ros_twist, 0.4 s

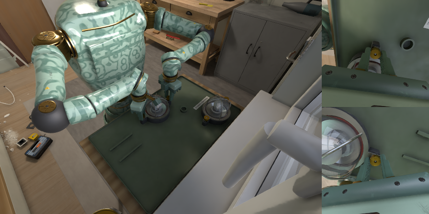R 367 -84 62, 0 0 -100, 52 -85 0, 25. L 373 96 62, 0 0 -100, 100 -3 0, 24. Base. Camera 758 -354 649, -47 47 -75, 71 70 0

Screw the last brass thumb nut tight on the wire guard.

right_twist: {linear: {x: 0.000, y: 0.000, z: 0.000}, angular: {x: 0.00, y: 0.01, z: -0.91}}
right_gripper: {position: 0.012}
left_twist: {linear: {x: 0.001, y: -0.002, z: 0.000}, angular: {x: 0.00, y: 0.00, z: -0.88}}
left_gripper: {position: 0.013}
cmd_vel: {linear: {x: 0.000, y: 0.000}, angular: {z: 0.000}}
